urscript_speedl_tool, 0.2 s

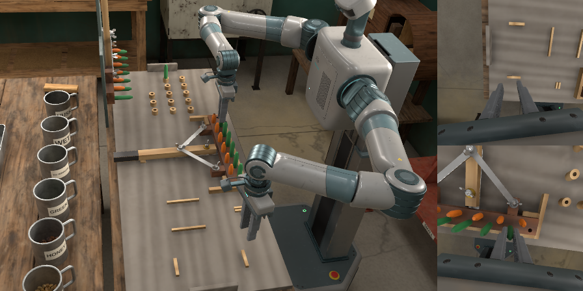R 105 1111 1499, 0 100 0, -21 0 98, 15. L 167 1024 861, 0 100 1, -39 -1 92, 34. Base. Camera 1204, 5 64 77, 100 -8 0

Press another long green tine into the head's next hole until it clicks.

speedl(in_tool([-0.002, -0.001, 0.045, 0.00, 0.00, 0.00]), a=5) # right
rq_move(254) # right
speedl(in_tool([-0.004, -0.001, -0.002, 0.00, 0.00, 0.00]), a=5) # left
rq_move(187) # left
set_base([0.000, 0.000, 0.00])
